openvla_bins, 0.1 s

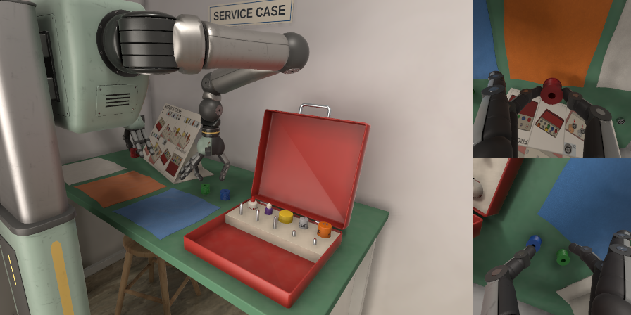R -88 66 1020, -2 95 31, -100 0 -6, 54, tips 0 -37 145, 23 98 133, 0 35 147, -23 102 129. L -406 -33 1170, -3 95 31, -79 -21 58, 27, tips 0 23 144, 23 -84 143, 0 -22 146, -23 -84 143. Base. Camera 481, 2 -95 -31

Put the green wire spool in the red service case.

122 127 139 128 128 128 111 128 128 128 128 128 128 128 128 128 128 128 128 128 128 128 128 128 128 26 128 128 128 128 128 128 128 128 128 128 128 128 128 128 128
